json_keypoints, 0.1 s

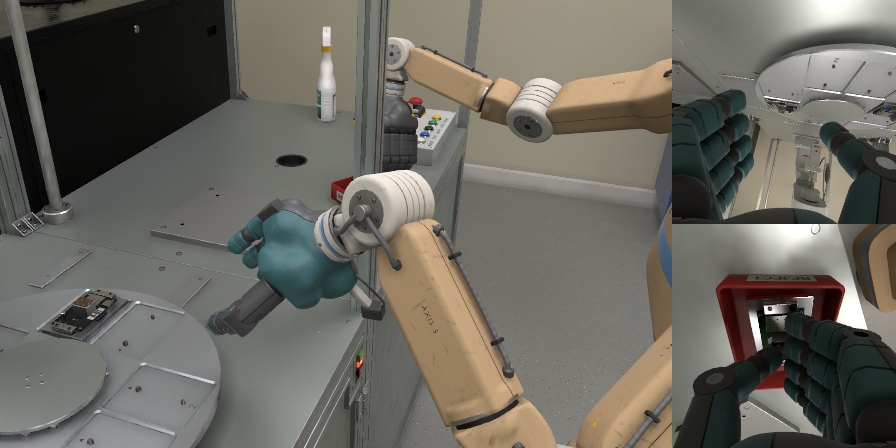R 666 -416 65, 5 23 -97, -84 53 8, 1, tips 0 -15 180, 43 11 183, 14 11 183, -14 11 183, -43 11 183. L 638 288 194, 73 -16 -66, 4 98 -20, 83, tips 0 57 181, 43 -52 183, 14 -52 183, -14 -52 183, -43 -52 183. Camera 295 903 665, 30 -83 -47, -94 -34 1
{"right": {"points": [659.6, -444.4, 181.8, 674.8, -421.9, 64.5, 657.2, -410.8, 66.2], "thumb": [0.0, -15.2, 179.7], "index": [42.7, 11.4, 183.2], "middle": [14.2, 11.5, 183.2], "ring": [-14.2, 11.4, 183.1], "little": [-42.7, 11.4, 183.1]}, "left": {"points": [549.7, 307.4, 272.8, 639.7, 338.4, 183.5, 635.8, 237.7, 203.7], "thumb": [0.0, 56.6, 180.7], "index": [42.7, -51.9, 183.1], "middle": [14.2, -51.9, 183.1], "ring": [-14.2, -51.9, 183.1], "little": [-42.7, -51.9, 183.1]}}

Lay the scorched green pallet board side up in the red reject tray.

{"right": {"points": [659.5, -445.2, 178.7, 674.5, -422.7, 61.4, 657.4, -411.9, 63.0], "thumb": [0.0, -2.6, 174.0], "index": [42.7, 6.4, 181.2], "middle": [14.2, 5.4, 181.2], "ring": [-14.2, 6.4, 181.2], "little": [-42.7, 6.4, 181.2]}, "left": {"points": [549.9, 307.8, 272.5, 639.8, 338.6, 183.2, 635.9, 238.2, 203.5], "thumb": [0.0, 56.0, 180.6], "index": [42.7, -52.3, 183.2], "middle": [14.2, -51.7, 183.1], "ring": [-14.2, -51.7, 183.1], "little": [-42.7, -51.7, 183.1]}}
